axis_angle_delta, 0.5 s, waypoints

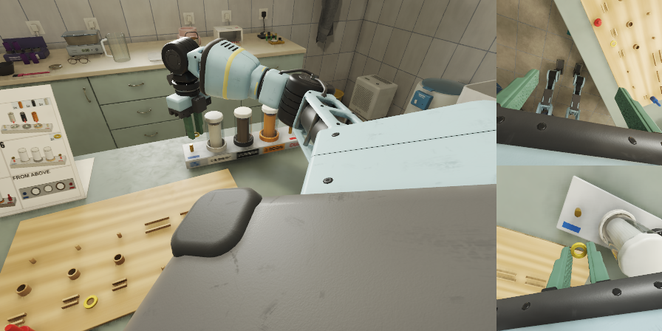R 480 -594 122, -2 1 -100, -28 -96 0, 22. L 431 -34 317, 0 0 -100, 0 -100 0, 110. Base. Head -70 40. Camera 130 -80 501, 26 -72 -64, -94 -34 0

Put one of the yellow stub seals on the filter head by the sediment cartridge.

right position: 4.4 -1.5 -1.8; rotation: -0.02 -0.03 1.00 16.7; gripper: 1.8
left position: 0.0 0.0 0.0
base: 0.0 0.0 0.0
head: 0.1 0.0
